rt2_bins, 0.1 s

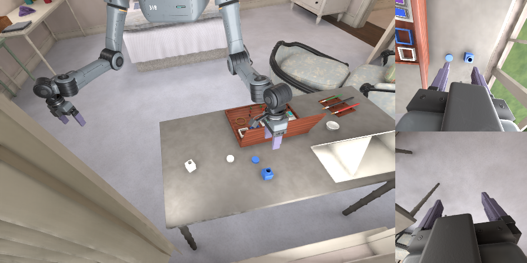R 519 -439 167, 0 0 -100, 0 -100 0, 94. L 492 507 180, 10 12 -99, 91 39 14, 54. Base. Camera 992 375 789, -62 -22 -75, -23 97 -9

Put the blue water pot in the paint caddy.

0 128 128 128 128 128 128 0 138 130 113 121 134 129 109 128 128 128
